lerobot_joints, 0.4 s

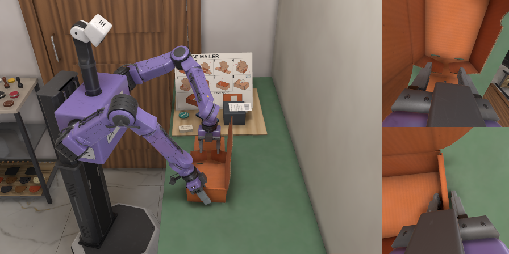R joints 134 0 18 109 72 20 -92, 552 -138 824, 50 0 -87, 23 -96 13, 29. L joints 111 27 62 94 -47 -85 2, 511 92 886, 1 0 -100, -99 -15 -1, 66. Torso joints 688. Base. Camera 805 -1180 2000, -23 77 -60, 96 26 -3
{"right_j1.pos": 133.7, "right_j2.pos": -0.5, "right_j3.pos": 17.5, "right_j4.pos": 109.0, "right_j5.pos": 72.3, "right_j6.pos": 20.2, "right_j7.pos": -92.2, "right_grip.pos": 31, "left_j1.pos": 111.2, "left_j2.pos": 26.6, "left_j3.pos": 61.8, "left_j4.pos": 93.6, "left_j5.pos": -46.9, "left_j6.pos": -84.9, "left_j7.pos": 2.3, "left_grip.pos": 70, "t1.pos": 687.6, "forward.pos": 0.0, "left.pos": 0.0, "turn_left.pos": 0.0}

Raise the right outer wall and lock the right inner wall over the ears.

{"right_j1.pos": 130.7, "right_j2.pos": 2.1, "right_j3.pos": 18.7, "right_j4.pos": 108.0, "right_j5.pos": 65.5, "right_j6.pos": 21.6, "right_j7.pos": -84.3, "right_grip.pos": 31, "left_j1.pos": 110.0, "left_j2.pos": 26.1, "left_j3.pos": 61.8, "left_j4.pos": 92.1, "left_j5.pos": -47.1, "left_j6.pos": -84.4, "left_j7.pos": 1.3, "left_grip.pos": 71, "t1.pos": 685.5, "forward.pos": 0.0, "left.pos": 0.0, "turn_left.pos": 0.0}
